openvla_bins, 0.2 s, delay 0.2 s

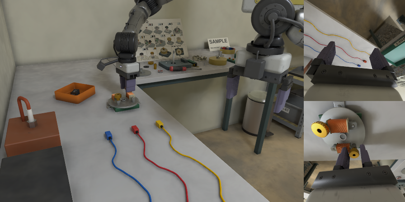R -95 -56 941, -2 91 41, -55 -35 76, 31. L 227 -7 529, -1 91 41, 74 28 -61, 94. Base. Camera 396, 1 -91 -41

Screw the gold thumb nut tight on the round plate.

128 128 128 128 128 128 0 128 128 128 128 128 128 255 128 128 128
